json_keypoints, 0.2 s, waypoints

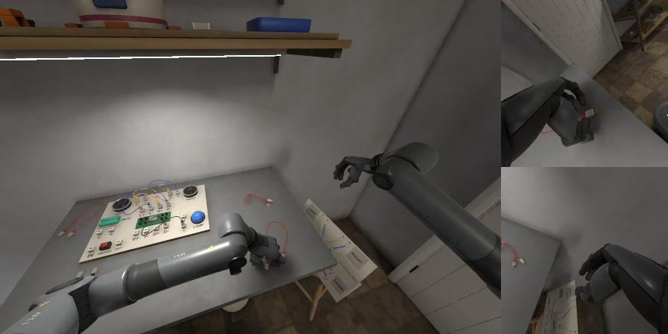R 591 -322 1080, 13 17 -98, 99 1 14, 23, tips 17 27 123, 25 67 124, 6 66 125, -13 40 66. L 405 -53 871, 1 0 -100, -12 99 0, 12, tips 17 -26 108, 26 -67 109, 6 -44 75, -13 -40 66. Base. Head 0 36. Camera 138 0 1469, 81 0 -59, 0 -100 0
{"right": {"points": [574.9, -343.0, 1197.6, 570.0, -322.4, 1077.6, 612.1, -322.1, 1083.4], "thumb": [16.7, 27.5, 123.4], "index": [25.3, 66.8, 124.4], "middle": [5.6, 66.2, 124.5], "ring": [-13.1, 40.3, 66.3]}, "left": {"points": [403.4, -53.1, 991.1, 402.8, -37.4, 871.0, 406.7, -69.4, 871.2], "thumb": [17.3, -26.4, 107.5], "index": [25.8, -66.5, 108.6], "middle": [5.6, -43.8, 75.2], "ring": [-13.1, -40.2, 66.4]}, "base": [0.0, 0.0, 0.000], "head": [0.002, 0.629]}

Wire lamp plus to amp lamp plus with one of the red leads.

{"right": {"points": [574.2, -342.9, 1197.4, 570.5, -322.5, 1077.3, 611.9, -322.2, 1083.4], "thumb": [16.7, 27.4, 123.4], "index": [25.0, 66.8, 124.5], "middle": [5.6, 65.4, 124.2], "ring": [-13.3, 40.3, 66.4]}, "left": {"points": [402.0, -51.6, 982.6, 401.2, -37.0, 862.4, 405.4, -68.7, 862.8], "thumb": [17.2, -26.3, 107.5], "index": [25.5, -66.3, 108.8], "middle": [5.6, -43.8, 75.1], "ring": [-13.2, -40.6, 66.3]}, "base": [-0.1, 0.0, 0.000]}
